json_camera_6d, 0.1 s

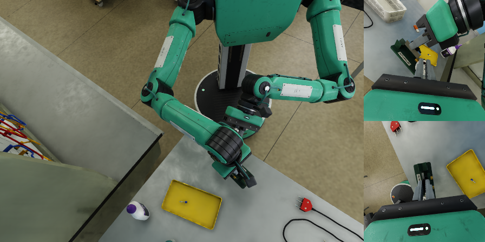R 178 157 712, 35 47 81, -72 68 -8, 8. L 164 82 724, -33 93 18, -94 -30 -18, 7. Camera 904, -11 -44 -89
{"right": {"position": [0.178, 0.157, 0.712], "rotation": [0.593, 0.557, -0.582, -0.725, 0.684, -0.085], "gripper": 0.008}, "left": {"position": [0.164, 0.082, 0.724], "rotation": [0.110, 0.225, -0.968, -0.936, -0.305, -0.177], "gripper": 0.007}}

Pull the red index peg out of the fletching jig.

{"right": {"position": [0.178, 0.156, 0.711], "rotation": [0.594, 0.558, -0.579, -0.725, 0.684, -0.084], "gripper": 0.001}, "left": {"position": [0.165, 0.079, 0.723], "rotation": [0.111, 0.225, -0.968, -0.935, -0.305, -0.178], "gripper": 0.000}}
